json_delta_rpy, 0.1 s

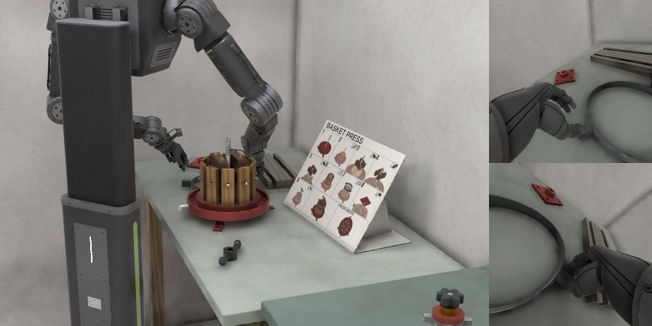R 458 -193 19, -1 3 -100, 93 36 0, 8, tips 13 29 104, 19 50 105, 7 50 106, -8 35 48, -18 34 43. L 382 21 70, 16 -41 -90, -93 -37 0, 28, tips 13 -19 105, 20 -60 105, 5 -60 105, -8 -34 56, -18 -33 51. Base. Camera -1662 -1203 847, 86 42 -31, 44 -90 1

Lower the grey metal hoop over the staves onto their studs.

{"right": {"position": {"x": 0.5, "y": -0.4, "z": -0.5}, "grip": 0.00}, "left": {"position": {"x": -0.5, "y": -1.6, "z": -3.7}}}
